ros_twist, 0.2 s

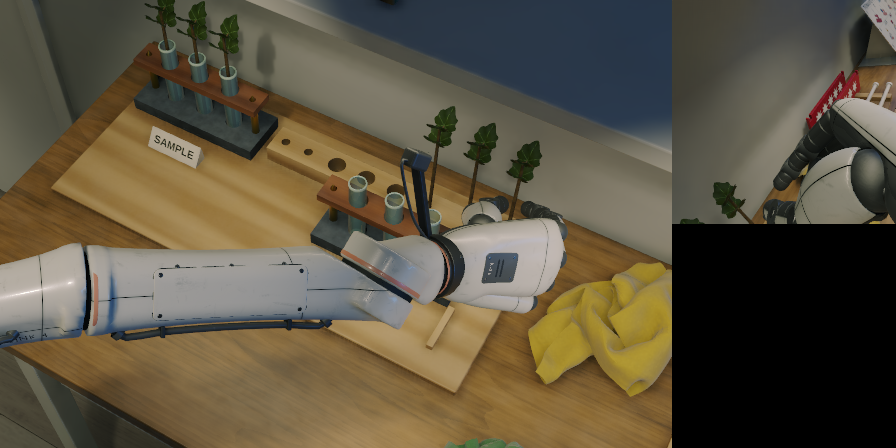R 563 -623 243, 80 6 -59, 5 -100 -3, 3, tips 21 49 177, 22 84 179, 9 62 105, -14 57 93, -30 56 84. Camera -172 -603 1194, 56 15 -81, 26 -97 0

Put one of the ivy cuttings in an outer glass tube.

twist: {linear: {x: 0.071, y: -0.067, z: -0.073}, angular: {x: -0.03, y: -0.04, z: 0.66}}
gripper: {position: 0.003}
thumb: {thumb_x: 0.000, thumb_y: 0.000, thumb_z: 0.000}
index: {index_x: 0.000, index_y: 0.000, index_z: 0.000}
middle: {middle_x: 0.000, middle_y: 0.000, middle_z: 0.000}
ring: {ring_x: 0.000, ring_y: 0.000, ring_z: 0.000}
little: {little_x: 0.000, little_y: 0.000, little_z: 0.000}
